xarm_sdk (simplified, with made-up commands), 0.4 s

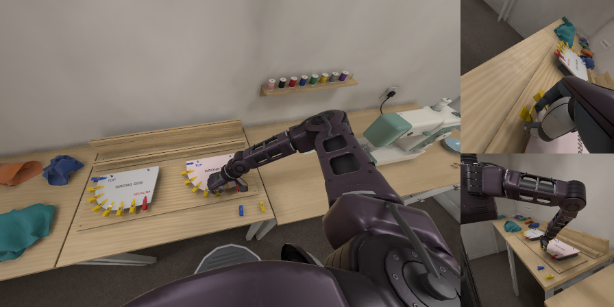R 384 -15 60, -2 2 -100, 2 100 2, 6, tips 13 25 105, 13 51 106, 5 37 55, -8 34 50, -18 34 45. Base. Head -12 53. Camera 124 -17 672, 58 -12 -80, -21 -98 0
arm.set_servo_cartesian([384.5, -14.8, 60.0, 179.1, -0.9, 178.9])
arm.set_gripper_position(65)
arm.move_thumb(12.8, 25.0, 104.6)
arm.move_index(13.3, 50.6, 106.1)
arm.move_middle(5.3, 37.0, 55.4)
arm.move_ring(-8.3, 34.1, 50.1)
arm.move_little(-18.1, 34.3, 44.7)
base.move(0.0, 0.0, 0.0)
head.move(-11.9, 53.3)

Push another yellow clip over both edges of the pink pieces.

arm.set_servo_cartesian([386.7, -15.2, 52.7, 179.1, -0.8, 178.9])
arm.set_gripper_position(0)
arm.move_thumb(13.4, 31.2, 103.3)
arm.move_index(14.1, 44.2, 104.4)
arm.move_middle(5.2, 36.9, 56.1)
arm.move_ring(-8.3, 34.3, 50.2)
arm.move_little(-17.9, 34.4, 44.6)
base.move(0.0, 0.1, 0.0)
head.move(-11.8, 53.3)
